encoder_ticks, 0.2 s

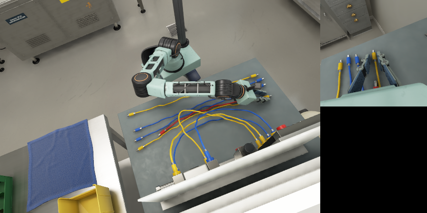R joints -128 -70 -83 107 -49 44 -26, 540 237 24, 20 74 -65, 96 -27 -1, 24. Torso joints 89. Camera 803 -270 934, -47 5 -88, 45 87 -19
590,1251,1102,3269,1490,2545,1754,24,89

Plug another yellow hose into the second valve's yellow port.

591,1250,1102,3270,1490,2545,1753,0,89
